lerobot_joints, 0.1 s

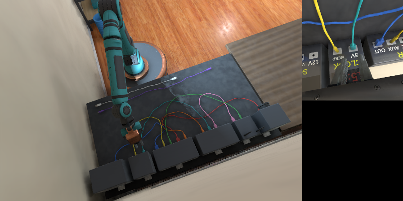R joints -7 6 108 42 23 -53, 840 157 93, 68 34 -65, -46 89 0, 24. Camera 1003 341 1133, -38 -11 -92, -3 99 -11
{"j1.pos": -7.2, "j2.pos": 6.4, "j3.pos": 108.0, "j4.pos": 41.7, "j5.pos": 22.7, "j6.pos": -52.7, "grip.pos": 22}

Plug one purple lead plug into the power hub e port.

{"j1.pos": -9.6, "j2.pos": 2.9, "j3.pos": 111.7, "j4.pos": 49.2, "j5.pos": 27.5, "j6.pos": -64.1, "grip.pos": 22}
